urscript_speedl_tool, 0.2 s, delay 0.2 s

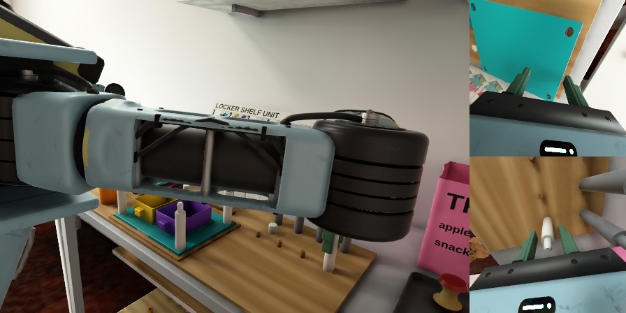R 216 341 561, 1 100 0, 64 -1 77, 43. L -366 331 1087, 27 94 -22, -72 35 60, 66. Base. Camera 417, 1 29 96, 100 -5 0

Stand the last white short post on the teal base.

speedl(in_tool([0.000, 0.000, 0.000, 0.00, 0.00, 0.00]), a=5) # right
rq_move(227) # right
speedl(in_tool([0.000, 0.000, 0.000, 0.00, 0.00, 0.00]), a=5) # left
rq_move(102) # left
set_base([0.000, 0.000, 0.00])
